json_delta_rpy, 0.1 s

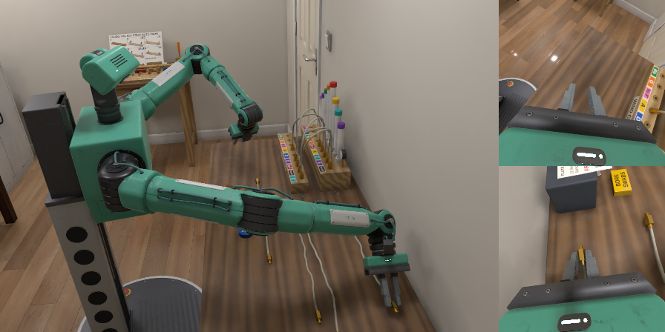R 729 -587 37, -11 -69 -71, -99 14 1, 15. L 502 264 166, -14 63 -76, 97 23 0, 26. Base. Camera 223 -1287 921, 17 86 -49, 97 -23 -6

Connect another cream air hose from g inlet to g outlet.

{"right": {"position": {"x": -12.1, "y": 4.6, "z": 7.5}, "rotation": {"roll": 0.0, "pitch": 0.0, "yaw": -0.6}, "grip": 0.00}}
